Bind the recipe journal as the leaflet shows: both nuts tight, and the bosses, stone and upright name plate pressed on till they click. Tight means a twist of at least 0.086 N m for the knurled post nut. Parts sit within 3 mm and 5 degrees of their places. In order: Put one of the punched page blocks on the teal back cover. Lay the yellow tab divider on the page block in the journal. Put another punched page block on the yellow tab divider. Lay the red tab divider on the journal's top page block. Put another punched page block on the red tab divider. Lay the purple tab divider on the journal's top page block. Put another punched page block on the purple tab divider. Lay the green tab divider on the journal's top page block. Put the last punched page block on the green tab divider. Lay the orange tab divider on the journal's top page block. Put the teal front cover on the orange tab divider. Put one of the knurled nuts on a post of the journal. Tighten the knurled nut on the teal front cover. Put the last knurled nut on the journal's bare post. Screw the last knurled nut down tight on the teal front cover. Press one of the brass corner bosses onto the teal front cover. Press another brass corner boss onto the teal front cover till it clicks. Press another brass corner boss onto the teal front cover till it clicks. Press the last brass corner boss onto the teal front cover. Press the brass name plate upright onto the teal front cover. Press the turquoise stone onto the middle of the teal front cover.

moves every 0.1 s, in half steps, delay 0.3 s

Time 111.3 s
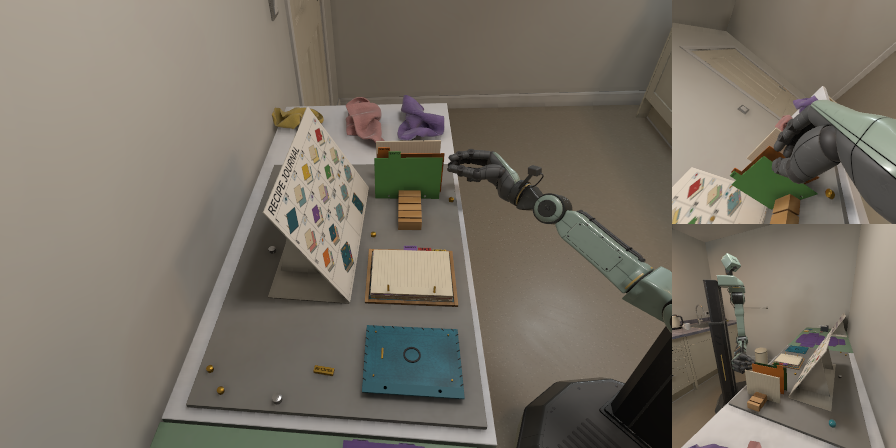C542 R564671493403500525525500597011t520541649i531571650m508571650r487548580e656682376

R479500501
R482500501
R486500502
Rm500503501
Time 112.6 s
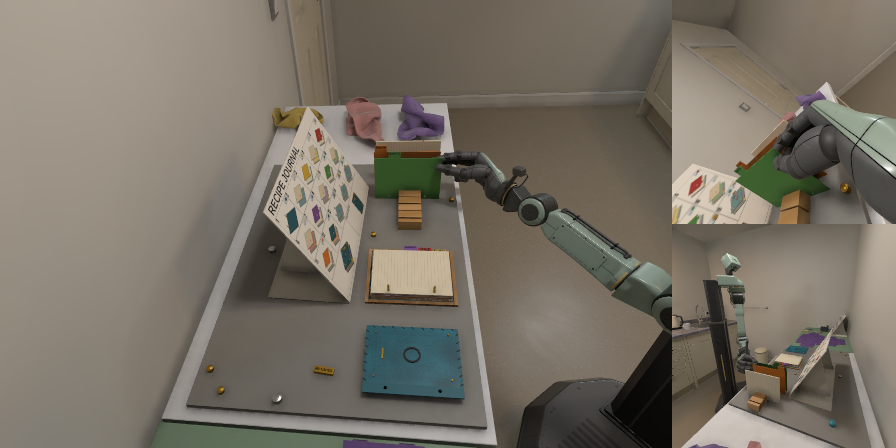C542 R555671494403500525525500597001t520546649i531566650m508566650r487548580e652681380

Rt502522491i497490496m499492495r500500496
Rt502522491i498489495m499491495
Rr500498496
hold
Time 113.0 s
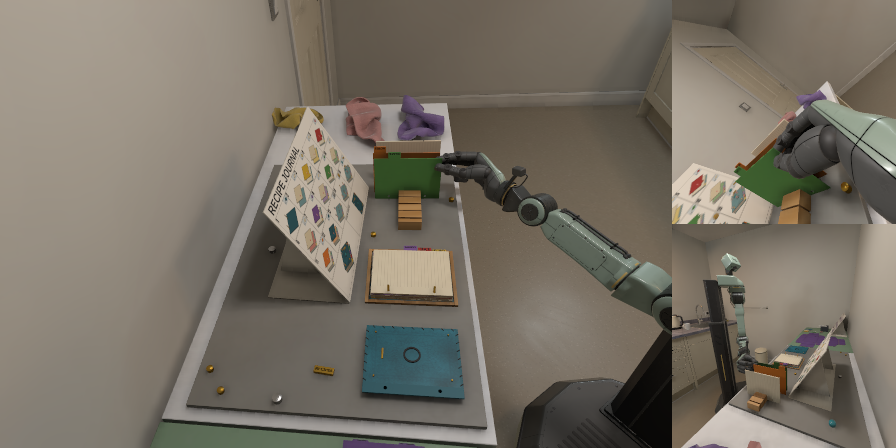C542 R555671494403500525525500597000t520548648i530564650m508565649r487548578e652681380

Rr500498497
Rr500498497
hold
hold
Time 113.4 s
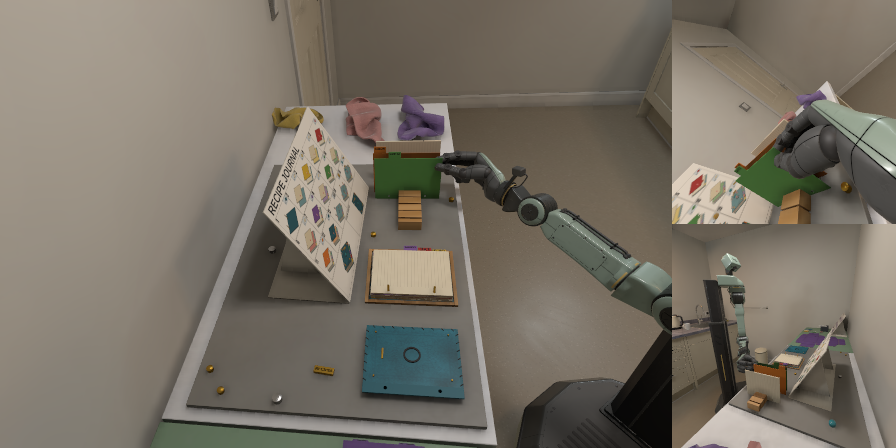C542 R555671494403500525525500597000t520549648i531564650m508564649r487547574e652681380

hold
hold
hold
hold
R502476501
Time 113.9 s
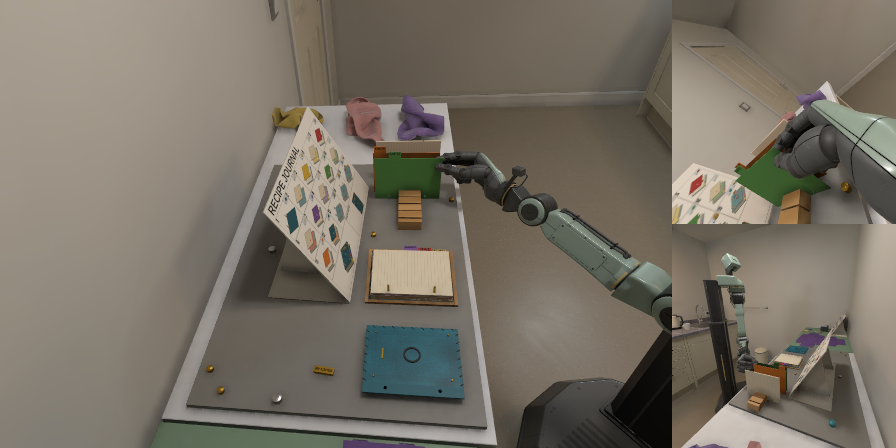C542 R555671494403500525525500597000t520549648i531564650m508564649r487545571e652681380

R500450500
R501438496497500500500
R499442489492500501500
R495462474482500504500
R495486458471498505500
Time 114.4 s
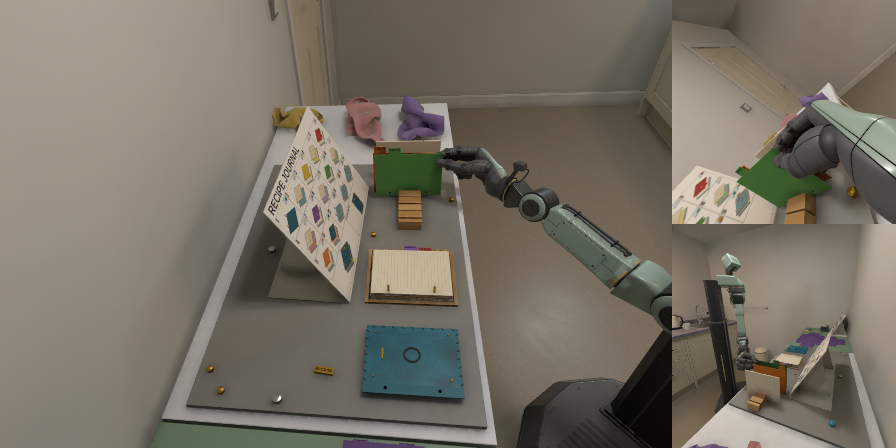C542 R555666494403500525525500597000t520549648i531564650m508564649r487545571e652681380

R498502450465498506500
R496508449465498506500
R495512448465498506500
R492514445464496505500
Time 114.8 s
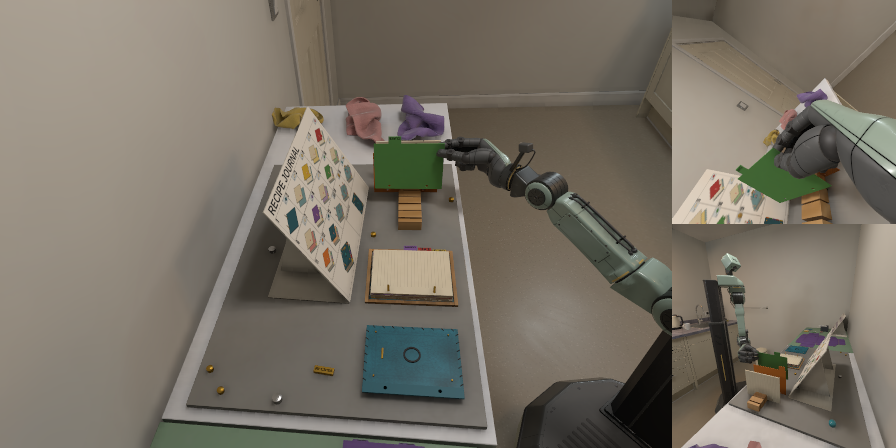C542 R555658489403502524524515596000t520549648i531564650m508564649r487545571e652681379

R493514444462496506500
R493516444464496508500
R494518442465496506500
R492518441464496505500
